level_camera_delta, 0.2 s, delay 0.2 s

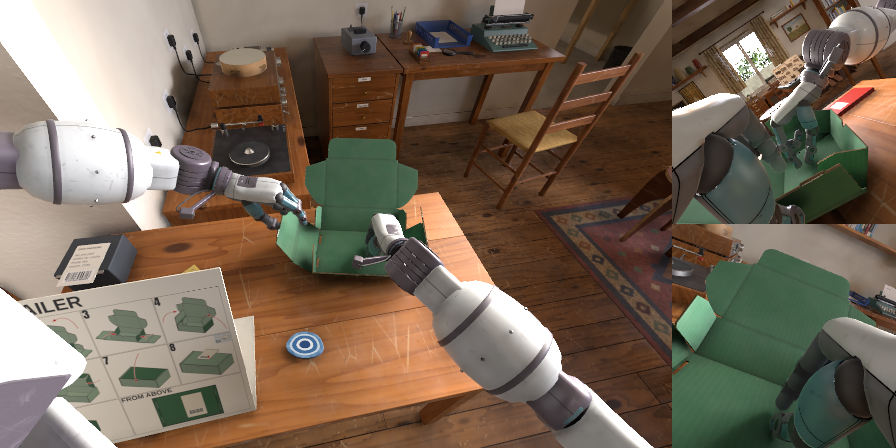R 92 633 487, -20 93 31, 11 -29 95, 0, tips 21 46 152, 24 72 155, 8 54 93. L -113 546 488, 47 88 -1, -88 47 3, 24, tips 22 -28 153, 22 -91 155, 8 -54 93. Base. Head 29 48. Camera 1439, 0 75 66, 100 0 0

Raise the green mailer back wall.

R500516497499500500526t496471504i500499499m500500501 L485452541500500512503t500503500i500500500m500500500 B500500500 E499499
